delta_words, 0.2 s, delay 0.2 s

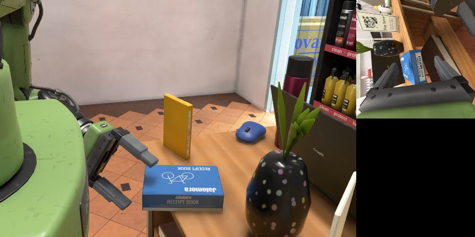R -65 349 521, 80 43 -42, -48 88 0, 94. Camera 1043, 1 39 92, 100 -3 0

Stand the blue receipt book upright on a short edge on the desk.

R down 4 tipaway 0
